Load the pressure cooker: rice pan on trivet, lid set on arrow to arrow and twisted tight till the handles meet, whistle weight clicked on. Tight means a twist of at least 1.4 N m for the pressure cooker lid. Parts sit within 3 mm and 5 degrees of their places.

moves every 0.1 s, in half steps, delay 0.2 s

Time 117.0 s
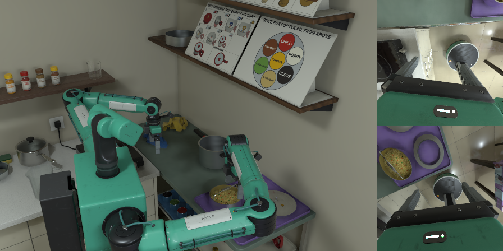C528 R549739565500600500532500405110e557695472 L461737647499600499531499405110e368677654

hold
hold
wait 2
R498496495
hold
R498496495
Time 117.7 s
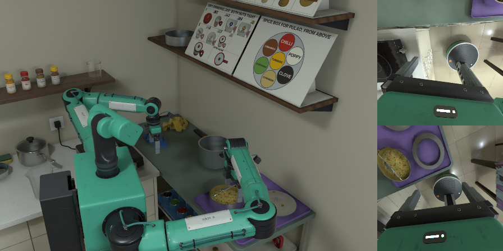C528 R549741565500600500532500405110e557696472 L461737647500600499531499405110e368677654

hold
hold
hold
B505504505
B515512513
B525521523
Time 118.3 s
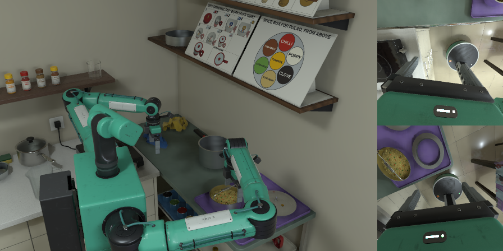C528 R549740565500600501532500405110e557695473 L460736647500600499532499405110e368677654

B534528531
B541534538
B546539543
B549542546
B550542546
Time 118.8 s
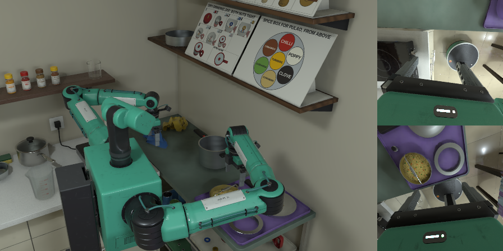C528 R554741601500600500543500410110e572696510 L456737672499600499543499410110e363677668

R498496495 B548541545
B543537541
B538532535
B530525528
B520516519
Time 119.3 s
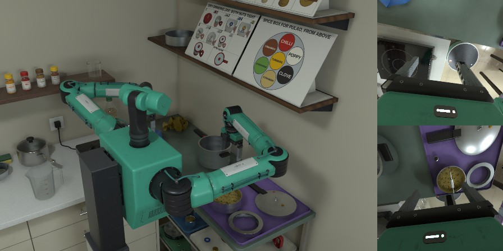C528 R553741648500600500556500417110e586695559 L445737703500600499556499417110e354677684

B510507509
hold
hold
hold
hold
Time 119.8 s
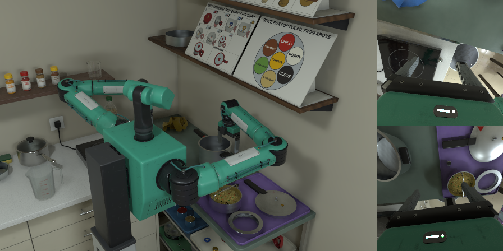C528 R552740656500600501559500419110e588695570 L442736708500600499559499419110e351677687

hold
hold
hold
hold
hold
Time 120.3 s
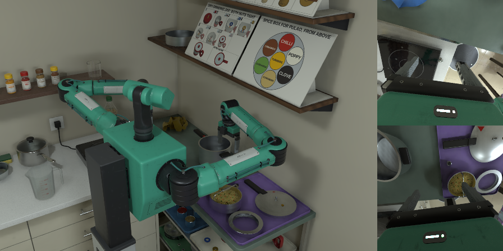C528 R551741657500600500559500419110e588695571 L442737709500600499559499419110e352677687

hold
hold
L502502494
L508506490497498497500e504518512
L515512486495496496500e507538523
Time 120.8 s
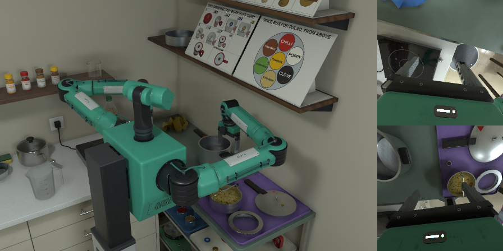C528 R551741657500600500559500419110e587695571 L443737708500600499559499419110e352677687

L525518483494494494500e511546529
L532524479492494493500e517556536
L543528472489496494500e524568546
L552528465489496494500e537574553
L560526459489496494500e549568555
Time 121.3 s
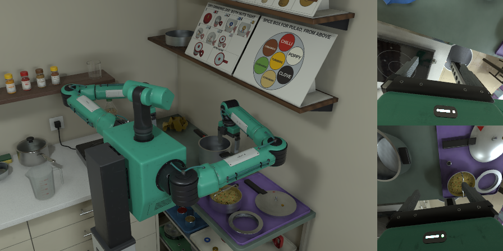C528 R551740657500600500559500419110e587695571 L450742704505600492562491422110e355690695

L568522456491498495500e562564559
L572516451492500497500
L573510447496502499500
Re497502503 L571506446497504501500e593536557
L569500445501504503500e600516555
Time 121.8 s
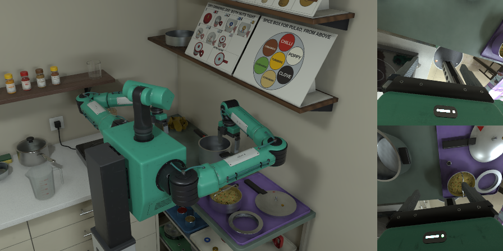C528 R552740657500600500559500419110e587695571 L467748693508599485563483424110e371706710

L565494446507504504500e603504550
L558492448509506505500e602492543
L547492455511504504500e593484532
Re499504504 L538490462511504504500e583478524
L530490468511502504500e573476516
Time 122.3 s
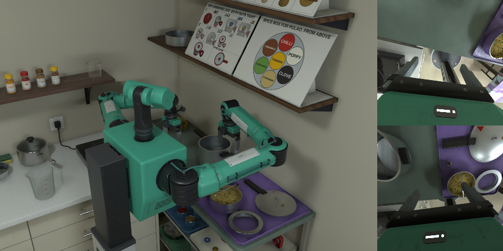C528 R552740657500600500559500419110e588695571 L483748680503599490560490421110e397706721

L524490474511502504500e564474511
L517492481510502501500e549480506
L511494485508502501500e535484503
L505494491504500501500
hold
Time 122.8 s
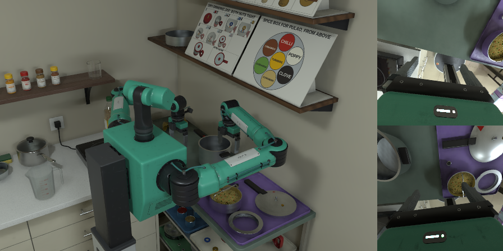C528 R552740657500600500559500419110e587696571 L489746675500600500559500419110e411700724

L499498497
hold
hold
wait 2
L500496494
L498496493
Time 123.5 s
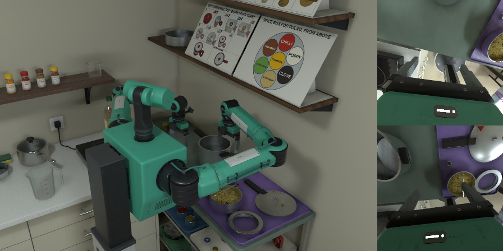C528 R552740657500600500559500419110e587696571 L490746675500600500559500419110e412700724

hold
hold
R508498482 L511504485500500500470
R520498465500502500500 L526510469
R538498439500506500500 L547518442
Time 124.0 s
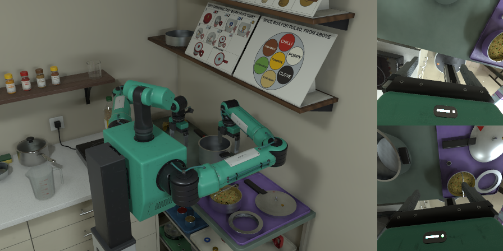C528 R552740657500600500559500419110e587696571 L489746674500600500559500419108e412700724

R551498418500512500500 L564524425
R557496407500516500500 L571526414e631504494
R558496406500516500500 L570526412e632504484
R555494407500516500500 L570524414501498498500e632506473
R556494405500516500500 L570524414e628506465
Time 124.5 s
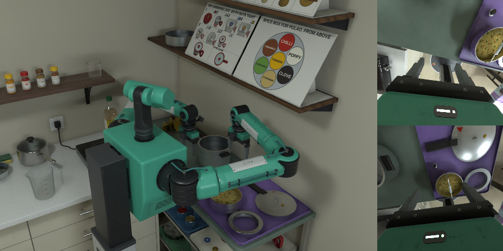C528 R565740637500600501550500414110e596697549 L506752656499600500559500419080e443700724

R556494405500518500500e511498398 L572522413
R558496406497518501500 L572522413
R557494407497516501500 L571520414
R555496407500516500500 L569522416
R554494409500518500500 L569524416
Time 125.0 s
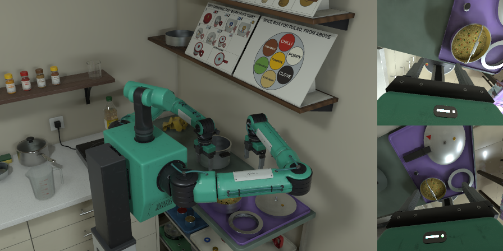C528 R581739612500600500537500407110e599697522 L525759633499600501560501420080e476702711

R554494409498518499500 L569526416
R556496409498516499500e482500409 L569526416499498497500
R556496409498516499500 L568528418
R554496409500516500500 L568530420
R554496409500518500500 L565536421
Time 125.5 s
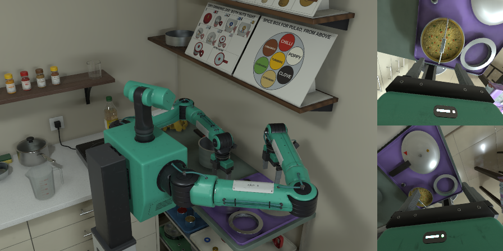C528 R596739588500600500522500402110e595699496 L544766611500600500560501420080e499707692

R554498411498518499500 L564540423e559522414
R554498411498518499500 L564544425
R556498411498516499500e468504438 L562550430
R556500409500516500500e466498440 L555556437
R553504412500516500500e467502447 L541548453
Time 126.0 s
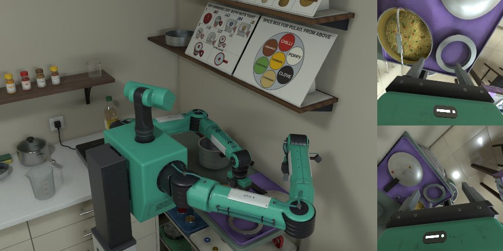C528 R612739564500600500506500400110e587701476 L562778591500600501560501420080e514714670

R549506417499516497500 L524536472500498500500
R536506436499512497500 L510518491
R524504460498508499500 L500506500
R511500480498504499500
hold
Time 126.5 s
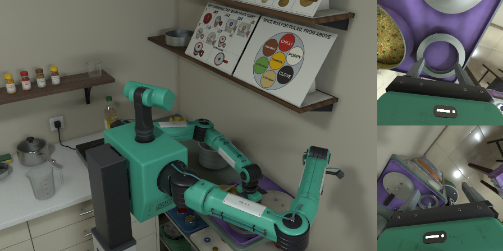C528 R624741545500600500494500400110e580702465 L568786583499600501561501421080e518718661

hold
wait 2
R496498501
R494498504 L495498502
L494498504
R494496504
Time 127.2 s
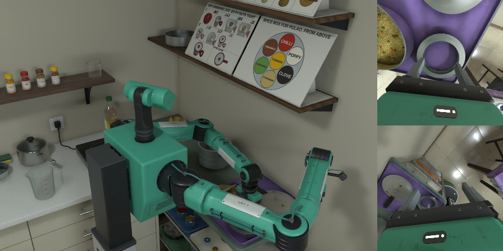C528 R624741544500600500494500400110e579702464 L568786583500600501561501421080e518719661

hold
R496498501
hold
L496508494
L493522489499500497500
L494542487
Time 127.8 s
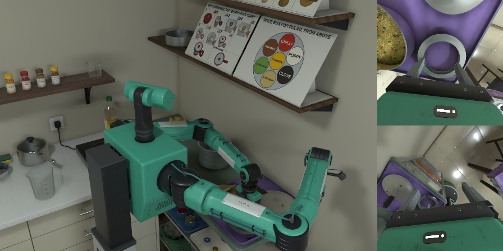C528 R624741545500600500494500400110e579702465 L568786583500600501561501421080e518719661

L495556490
L496558492
L496546499
L497528501
hold
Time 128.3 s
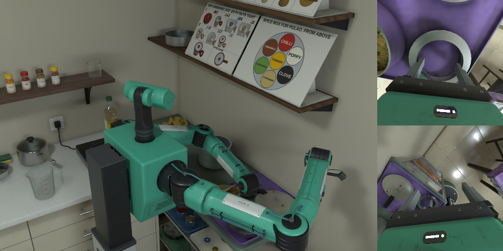C528 R624741545500600500494500400110e579702465 L567799581500600500561500421080e517727658

hold
hold
L497494501500500500530
hold
L497492501
L496490499e503490497
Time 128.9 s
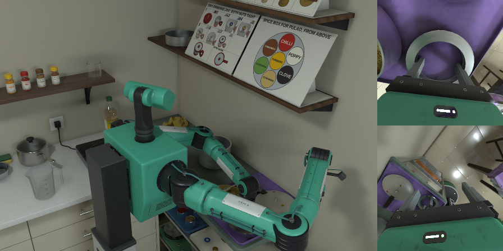C528 R624741545500600500494500400110e579702465 L567801581501600500561500421087e517728658

L496476499
L496458499
L497428501
L497404501
L496390501e507440504
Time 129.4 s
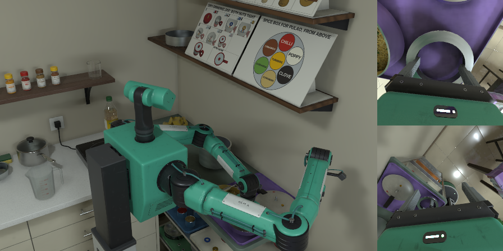C528 R624741545500600500494500400110e579702465 L567794581500600500561500421102e518722659

L496386501e504436506
L495384502e503442503
L494388504e501446504
L495388509e499442504
L492390516e494446511
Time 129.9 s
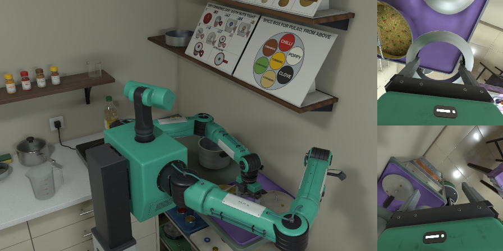C528 R624741545500600500494500400110e579702465 L567766581501600500561500421102e518707662

L489402539e487452525
L483420562e475460549
L479458586
L476492602
L476518608
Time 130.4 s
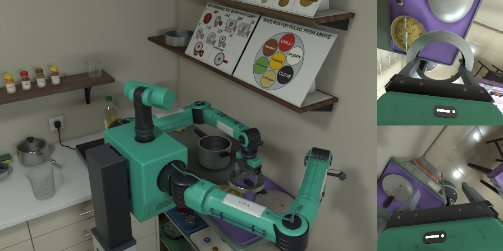C528 R624741545500600500494500400110e579702465 L565742591501600500561499421102e513695672

L475526605
L475530604
L475530604e442520571
L475530605e439516566
L475528605500498500500e436516563
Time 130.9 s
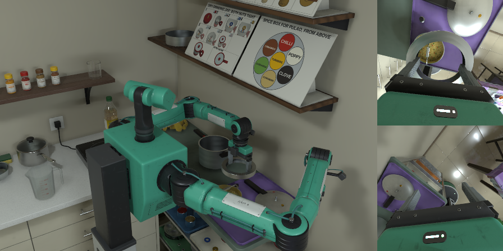C528 R624741545500600500494500400110e579702464 L559747619501600500561499421102e499701693

L474526607
L474524607
L475524605
L475520605
L474518607
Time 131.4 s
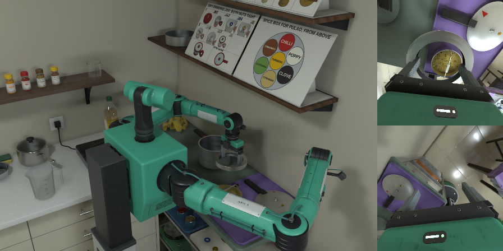C528 R624741545500600500494500400110e579702464 L553755647501600500562499421102e480706709

L474516607e433504536
L474516607e437500531
L473514609
L473512609
L475508610500498500500
